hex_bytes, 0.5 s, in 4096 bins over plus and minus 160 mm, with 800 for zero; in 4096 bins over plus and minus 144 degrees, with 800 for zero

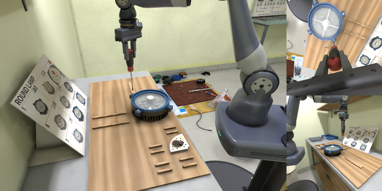R -64 279 781, 0 100 0, -66 0 -75, 31. Camera 545, -1 52 85, 100 2 0

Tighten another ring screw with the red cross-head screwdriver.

91E8DA7708028025AACDD
